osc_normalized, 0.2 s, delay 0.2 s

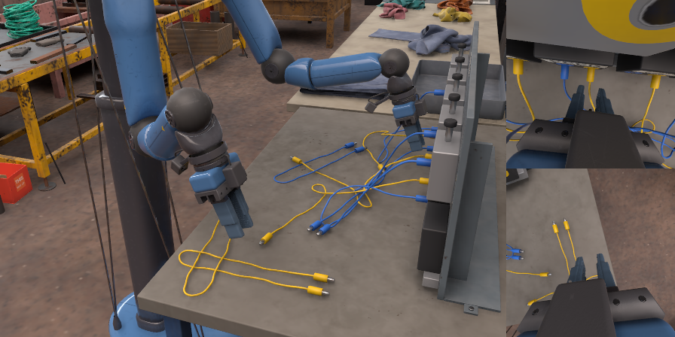R 407 -440 172, 37 -4 -93, -9 -100 1, 24. L 652 168 99, 36 -2 -93, -6 -100 0, 24. Base. Camera 732 -1136 681, -35 82 -46, 93 37 -4

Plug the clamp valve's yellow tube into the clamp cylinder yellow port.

[0.000, 0.000, 0.000, 0.000, 0.000, 0.000, 0.49, -0.161, 0.009, 0.124, -0.012, -0.041, -0.298, 0.48, 0.000, 0.000, 0.000]
